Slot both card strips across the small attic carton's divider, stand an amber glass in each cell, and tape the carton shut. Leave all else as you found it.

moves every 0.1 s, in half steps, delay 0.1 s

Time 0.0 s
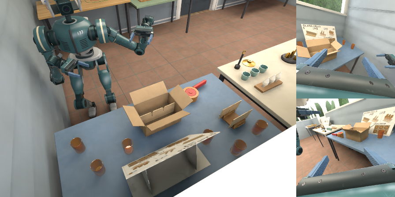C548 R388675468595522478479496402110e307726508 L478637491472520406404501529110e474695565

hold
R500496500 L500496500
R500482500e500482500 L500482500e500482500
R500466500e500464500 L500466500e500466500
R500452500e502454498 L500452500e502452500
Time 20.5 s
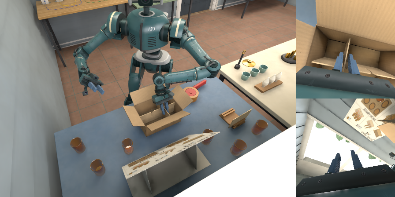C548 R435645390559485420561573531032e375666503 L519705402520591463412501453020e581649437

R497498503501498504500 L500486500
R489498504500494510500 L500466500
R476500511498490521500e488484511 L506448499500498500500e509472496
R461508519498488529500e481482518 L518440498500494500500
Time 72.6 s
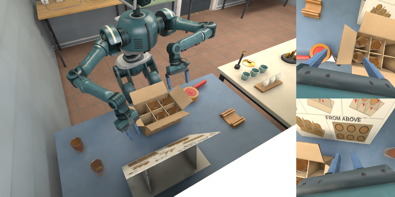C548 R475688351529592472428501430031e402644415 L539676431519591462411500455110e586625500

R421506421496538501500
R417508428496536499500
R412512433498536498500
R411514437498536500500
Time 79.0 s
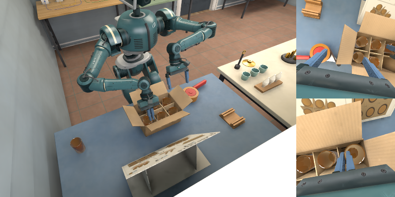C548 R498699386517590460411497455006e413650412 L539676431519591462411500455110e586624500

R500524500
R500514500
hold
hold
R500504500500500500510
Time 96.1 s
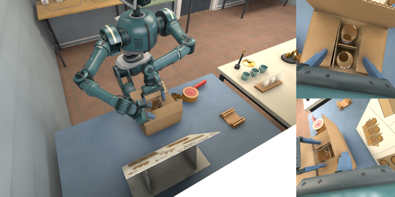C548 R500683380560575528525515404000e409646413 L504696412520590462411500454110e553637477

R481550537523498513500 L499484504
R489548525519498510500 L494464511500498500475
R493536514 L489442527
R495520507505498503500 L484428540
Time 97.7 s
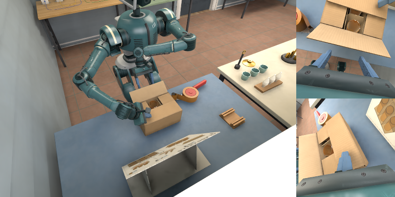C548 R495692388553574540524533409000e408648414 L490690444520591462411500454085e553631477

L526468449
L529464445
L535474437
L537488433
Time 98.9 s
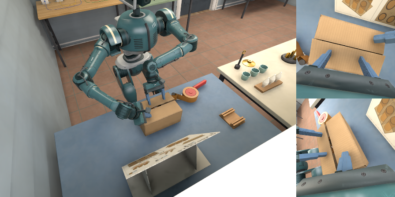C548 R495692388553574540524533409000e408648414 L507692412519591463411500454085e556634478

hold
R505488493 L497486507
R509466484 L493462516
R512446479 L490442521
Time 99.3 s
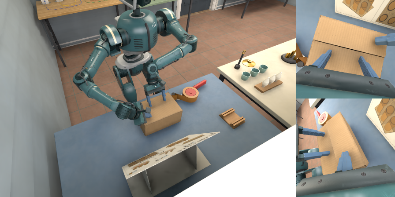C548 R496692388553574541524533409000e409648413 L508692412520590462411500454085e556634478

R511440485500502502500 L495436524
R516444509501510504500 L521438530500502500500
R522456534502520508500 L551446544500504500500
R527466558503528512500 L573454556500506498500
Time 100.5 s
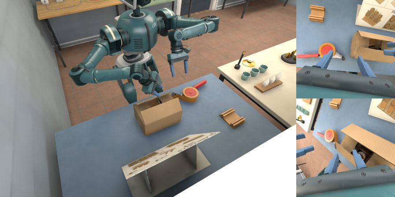C548 R511669415552583520470539413045e409637412 L543663443516589458407499462075e593620511

R531496575505534515500e552472485 L591480568498504498500
R531498575505534515500 L592482568500506498500
R531502575507536515500 L592484568500506498500
R531502577505536515500 L591486568500506498500
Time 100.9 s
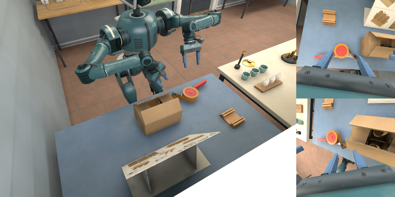C548 R518668431546588510445537426045e420631409 L562658458516588456406499466075e603622537

R531502577505536515500 L589488569500506498500
R531502577505534513500 L591490568500506498500
R531504575505534513500 L592494568500506500500
R528510574505536515500 L593498570500506500500
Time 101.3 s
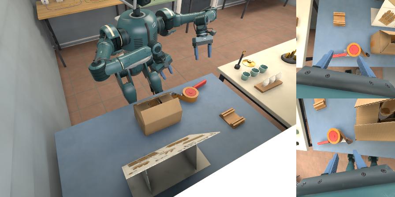C548 R525669447538592503424533444045e438627408 L581655472514588454404500471075e603626563

R528516572507536515500e596476526 L591502570500504498500
R527526568507534515500e590488530 L588504567500504498500
R524536564505534513500 L581504562498506498500
R524546564505536513500 L566502551
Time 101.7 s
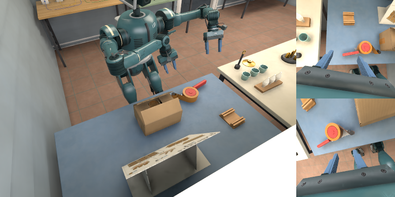C548 R531672462528596498409526467045e459622413 L601655487513587452403500474075e597630584

R522552563505536515500 L547502537500504500500
R521554559505534515500 L525502519
R521554559505534513500
R521556561505534513500
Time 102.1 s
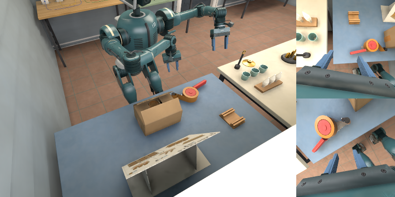C548 R536683476516599496402516492045e476626422 L611656495511587451403500477075e592631592

R521556561505534513500
R521554559505534513500
R520550555505532513500
R516540546504524509500
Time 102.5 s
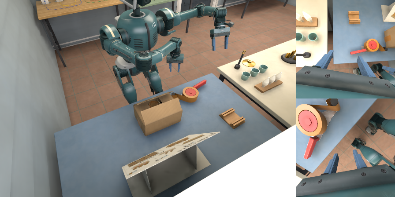C548 R540695488505600496402506518045e489633433 L611656495511587451403500477075e592631592

R511528532503516505500
R506514517503508503500
hold
hold
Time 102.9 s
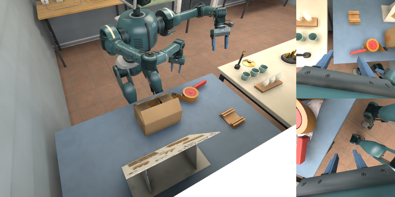C548 R543701496499600498405500531045e495637439 L611656495511587451403500477075e592631592

hold
B500501498
B501504494
B502509487
B504515480
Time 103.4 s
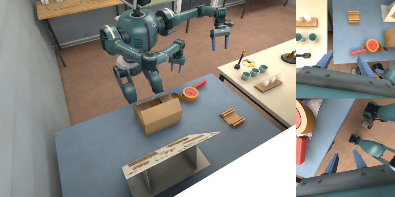C548 R543701495499600499405500531045e494637439 L611656494511587451403500478075e594631591

B505519473
B506523467
B507527461
B508530457
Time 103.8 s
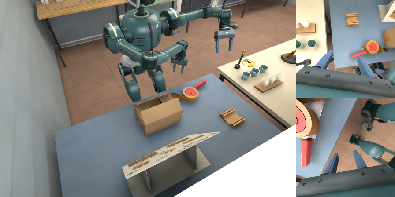C548 R548701493499600499408500538045e495637441 L616656486507587451401500485075e605631584

R502500500 B509533453
B510535450
B511536447
B511537446
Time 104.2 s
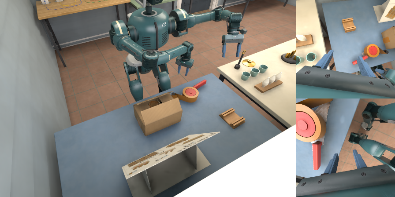C548 R556701487499600499414500551045e497637443 L622656472501587450400500499075e625631570

B511538445
B511538446
B510536447
B510534450
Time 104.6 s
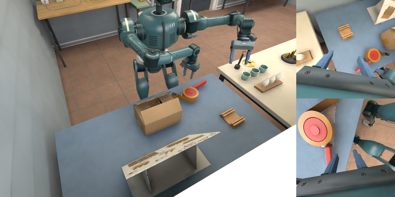C548 R564701479499600499423500564045e498637444 L628656453492587451401500515075e646631550

B509532453
B508530457
B507527462
B506523468
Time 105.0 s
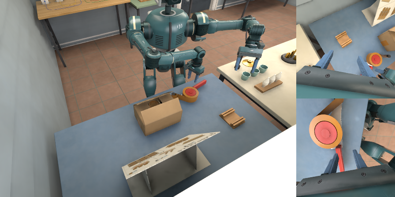C548 R570701471499600499433500574045e500637446 L629656436486587452404500529075e661631529

B505518474
B504514480
B502509486
hold
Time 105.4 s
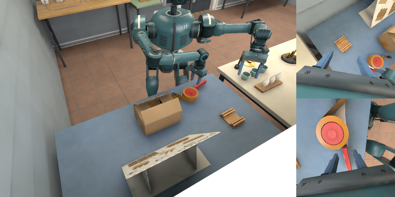C548 R573701465498600499439500579045e502637447 L629656426482587454407500536075e669631517

hold
hold
hold
hold
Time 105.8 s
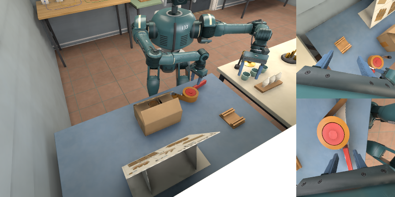C548 R573701465499600499440500580045e501637447 L629656425481587454407500537075e669631515

R511512506500500500495
R521526512
R517544511
R507554505
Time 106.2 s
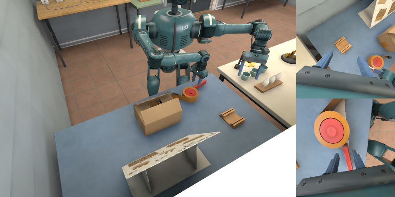C548 R576705466498600499440500580040e504639448 L629656425481587454407500537075e669631515

R500558502
R500556500
R500552500
R500544500500500500460
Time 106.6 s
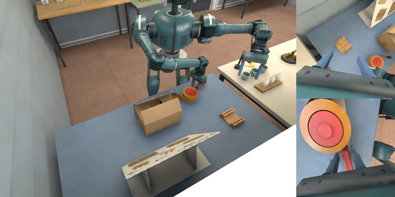C548 R576717467498600499440500580040e506645449 L629656425481587454407500537075e669631515

R500526500
R500512500
hold
hold
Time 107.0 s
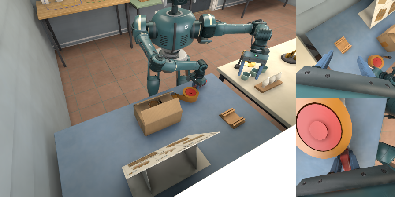C548 R577721467498600499440500580022e506648450 L629656425481587454407500537075e669631515

R500502500500500500500
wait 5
R498498500
R500476500
R503452505503500497500
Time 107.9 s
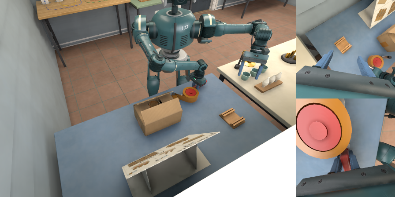C548 R577722467499600499440500580022e506648450 L629656425481587454407500537075e669631515

R518432519512494487500
R533424538524488478500
R544428550531484473500
R549438555534484468500
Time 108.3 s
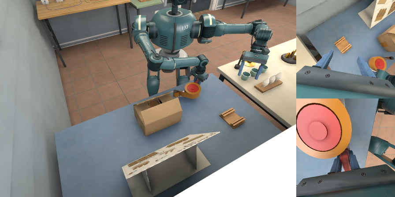C548 R580709471508599509436498577022e503645448 L629656425481587454407500537075e669631515

R548440551536484466500
R544434544533486462500
R542424532530490459500
R538416525528492457500
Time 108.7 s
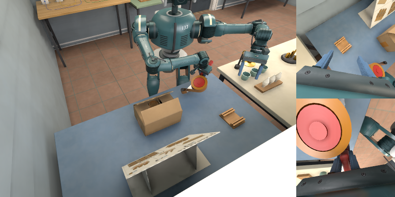C548 R590696482529589536427497568022e500652449 L629656425481587454407500537075e669631515

R537412519528492457500
R534410517527492455500
R530408508525496454500
R524404499525498454500
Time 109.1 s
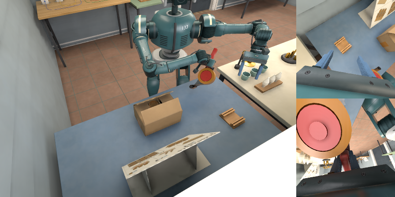C548 R597680486549569553423505564022e496659450 L629656425481587454407500537075e669631515

R515400486522502452500
R509398474520506451500
R505396466518508451500e492542520
R502396463518508451500
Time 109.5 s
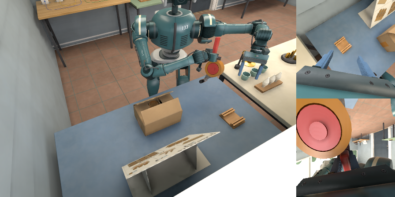C548 R602657484570534563429523567022e494667453 L629656425481587454407500537075e669631515

R492400455518512451500
R481404443516516451500
R471406433514520452500
R466408430515520454500
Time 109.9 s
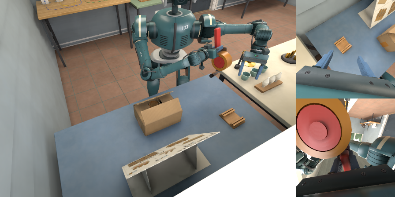C548 R601636474581498558446536576022e493676458 L629656425481587454407500537075e669631515

R461414425515522454500e509538533
R454420422515524456500
R444432420515528458500
R435440418514528460500
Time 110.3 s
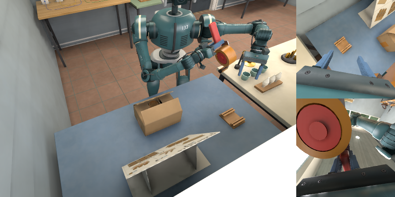C548 R592618458584465542473541587022e494683464 L629656425481587454407500537075e669631515

R432446414512530463500
R430448415513530464500 L496500499
R426452416513530464500e508514519 L475498497498504502500
R423456416513530464500e512512518 L447496493495510505500
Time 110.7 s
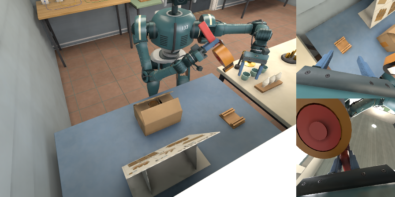C548 R578606439578440519504535594022e494688469 L629656425481587454407500537075e669631515

R417468418513532466500e504514518 L417496487491516506500
R411478421514532470500e498514517 L396496484490520508500
R408484424514532472500e504514518 L384498484490522510500
R406486426514532472500e508510517 L382500485490522510500
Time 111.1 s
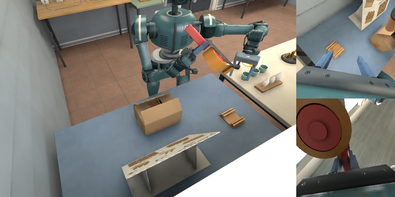C548 R560600421563423496532521592022e494691472 L613655422473583452412498547075e669630508

R405490429515532474500e507508515 L382506483490522510500
R402496433513532477500e512508516 L382510483490522510500
R397506440513532477500e510510516 L384514484488522511500
R396510445516532478500e506510517 L384516486488522511500
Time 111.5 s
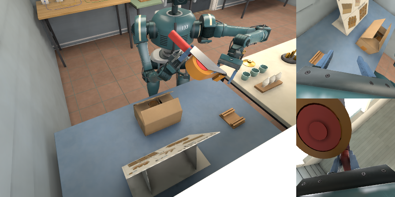C548 R539598406545415473556503583022e495693476 L588656419459577452421496561075e665630493

R394512447516532478500e511506514 L384520486490522510500
R392512448516532478500e521502510 L386522484490522510500
R392516448516530478500e518500506 L388526485488522511500
R392516454516530480500 L388528485488522511500
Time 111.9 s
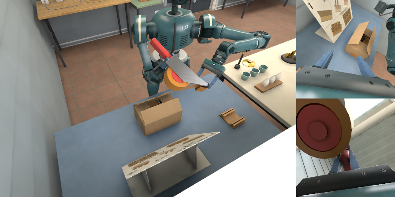C548 R516602394523414454573484566022e496695479 L563660416446571454432496573075e658632477

R390518463516530480500 L388532485488522511500
R388522473517530482500 L391536487490522510500
R385526480517528482500 L397538488490522510500
R384526482517528482500 L403536486490520510500e438532452
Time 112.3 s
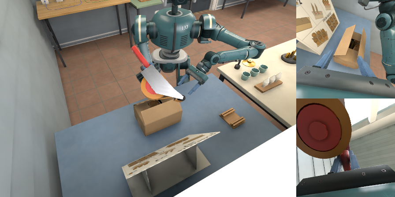C548 R493607385500420440583466545022e498695479 L539667413434563459445497583075e645639463

R386526482517528482500 L422530490491516508500e449522464
R388526481517528482500 L445522491493510506500
R388526481519526484500 L474512495
R389532481523524485500 L493504497
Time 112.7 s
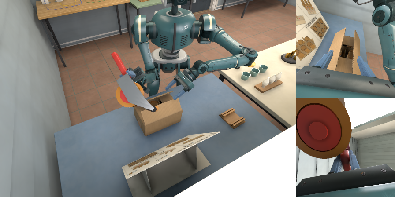C548 R468614381477430432584451521022e500693478 L522674411426556464456499590075e634644454

R395542478532518489500
R404552474543512491500
R410560472550508493500
R423560474548502496500
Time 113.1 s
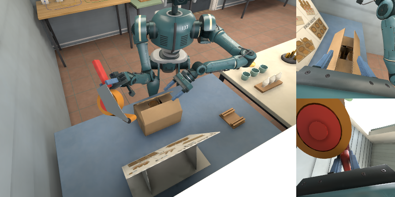C548 R445624376461452421581442496022e489695476 L521674411426556464456500590075e633645454

R456556477546492502500
R493552479545482511500
R519548482542474515500
R531546483538470516500
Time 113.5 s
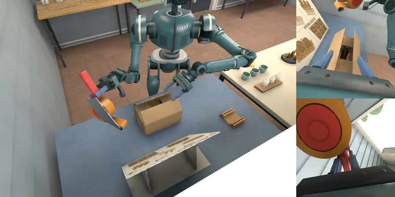C548 R435636371466482408583448479022e463696478 L521674410426556463456500590075e633645454

R540540487537468519500
R547528492533464519500
R559506499521458522500
R573486505509454525500
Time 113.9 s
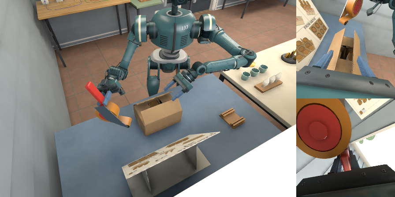C548 R443646368489507401592464487022e442689481 L521674410426556463456500590075e633645454

R580474509501452524500
R577472514499452523500
R560476524488454521500
R543480530479460517500
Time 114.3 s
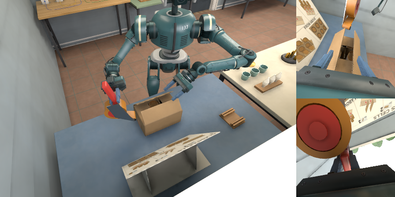C548 R459643370521513403596480518022e428679482 L521674410426556463456500590075e633645454

R525486529478468511500
R515488521481478508500e465474528
R504490511489490504500e479482515
hold
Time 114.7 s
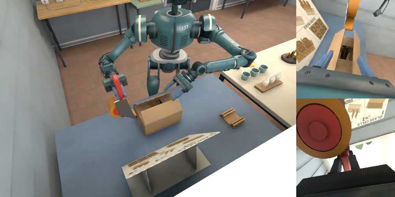C548 R465641376543504410590493542022e419673489 L521674410426556463456500590075e633645454

hold
hold
R500496500498500500500
hold
R498508502 L494510501501502496497
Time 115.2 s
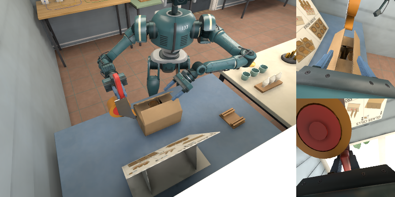C548 R465640376544502410590495544022e418672489 L521674410426556463456500590075e633645454

R497530503500500498500 L486526503504502489497
R495556505499500496500 L484546503508502482494
R493574506 L490560502511500477500
R493574508502500498500 L496562501511500475494
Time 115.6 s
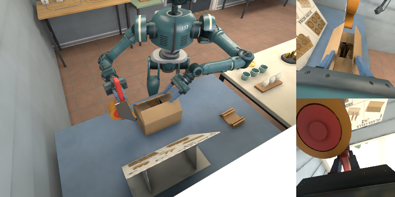C548 R464649377544501410590493544022e418674492 L519681411431564467457500590066e629645452

R497562507502500498500 L500560502511500477500
R506544509 L500552502510500481500
R517526511 L502544502509500484500
R525514513 L502534502506500489500
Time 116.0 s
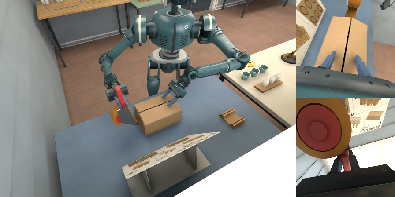C548 R465661379544501410590492544022e418676498 L519691411441575471457500590059e623645449

R530506514 L502524502505500493500
R523502511
hold
R509500502503498493500
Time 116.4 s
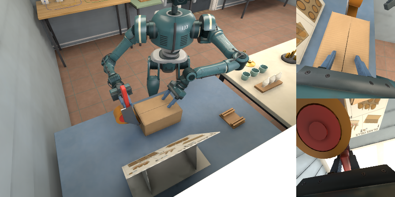C548 R469662381543501410590495543022e421681499 L519693411444578473457500590059e621645448

hold
hold
R511486502
R513472505501498496500
R516460507
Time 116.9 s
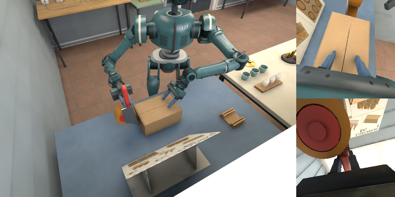C548 R470661381543501410590495543022e422682499 L519693411444578473457500590059e621645448

R514458507502498498500
R513456505500498498500
R515456505500498498500
R520464508500498500500
